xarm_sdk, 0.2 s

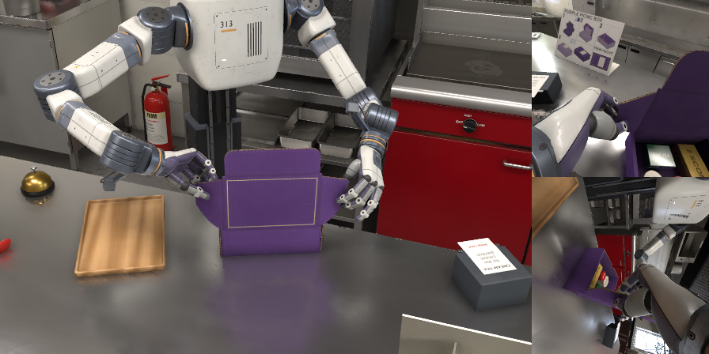R 552 -283 175, 46 58 -67, -79 62 0, 0, tips 15 40 124, 19 53 125, 4 52 125, -13 51 122, -28 49 109. L 662 -1 143, -5 -72 -69, -100 8 0, 0, tips 17 -42 123, 22 -54 123, 2 -54 122, -13 -105 121, -26 -94 106. Camera 1658 -684 921, -77 38 -52, 44 90 1
right.set_servo_cartesian([552.2, -282.8, 175.1, -179.9, 47.8, -127.9])
right.set_gripper_position(0)
right.move_thumb(14.9, 40.3, 124.2)
right.move_index(18.9, 52.5, 125.2)
right.move_middle(3.9, 52.3, 124.6)
right.move_ring(-12.7, 51.2, 122.3)
right.move_little(-28.4, 49.3, 108.9)
left.set_servo_cartesian([662.5, -0.6, 143.1, -179.6, -46.0, -94.9])
left.set_gripper_position(0)
left.move_thumb(16.8, -41.6, 123.5)
left.move_index(21.9, -54.1, 123.0)
left.move_middle(2.4, -53.7, 122.1)
left.move_ring(-12.6, -105.2, 121.5)
left.move_little(-26.2, -94.5, 105.8)

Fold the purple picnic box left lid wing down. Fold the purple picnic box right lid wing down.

right.set_servo_cartesian([546.9, -278.5, 176.1, -179.9, 47.8, -137.9])
right.move_thumb(18.9, 69.2, 109.5)
right.move_index(19.8, 36.0, 117.7)
right.move_middle(4.4, 45.8, 121.6)
right.move_ring(-12.2, 46.8, 120.4)
right.move_little(-27.1, 48.0, 108.4)
left.set_servo_cartesian([653.0, -1.0, 142.1, -180.3, -45.9, -84.9])
left.move_thumb(19.6, -64.6, 112.7)
left.move_index(20.4, -43.8, 118.2)
left.move_middle(4.6, -42.7, 115.7)
left.move_ring(-12.7, -105.4, 121.4)
left.move_little(-26.2, -94.6, 105.8)
